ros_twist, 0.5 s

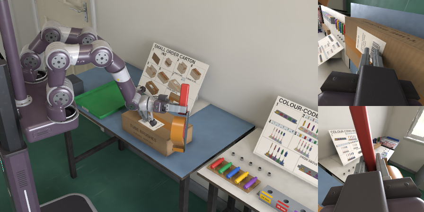R 503 -439 1081, 69 -72 -1, -67 -64 38, 26. L 484 -143 879, 18 -72 -67, -16 65 -75, 11. Base. Camera -346 -1601 2014, 45 71 -54, 85 -53 0

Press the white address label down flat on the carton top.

right_twist: {linear: {x: 0.001, y: 0.000, z: -0.001}, angular: {x: 0.00, y: 0.00, z: 0.00}}
right_gripper: {position: 0.000}
left_twist: {linear: {x: 0.014, y: -0.051, z: 0.046}, angular: {x: 0.00, y: 0.00, z: 0.00}}
left_gripper: {position: 0.012}
cmd_vel: {linear: {x: 0.000, y: 0.000}, angular: {z: 0.000}}
